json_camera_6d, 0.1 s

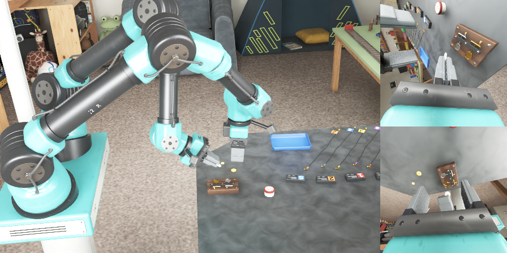R 149 78 1463, -1 89 46, -10 46 -88, 70. L 79 110 1501, 85 44 28, -52 77 37, 2. Camera 891, -7 -88 -46
{"right": {"position": [0.149, 0.078, 1.463], "rotation": [0.994, 0.056, -0.089, -0.105, 0.456, -0.884], "gripper": 0.070}, "left": {"position": [0.079, 0.110, 1.501], "rotation": [0.061, 0.459, -0.886, -0.518, 0.774, 0.365], "gripper": 0.002}}

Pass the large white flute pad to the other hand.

{"right": {"position": [0.154, 0.080, 1.465], "rotation": [0.999, 0.031, -0.038, -0.047, 0.454, -0.890], "gripper": 0.070}, "left": {"position": [0.075, 0.121, 1.509], "rotation": [0.061, 0.459, -0.886, -0.639, 0.700, 0.319], "gripper": 0.003}}
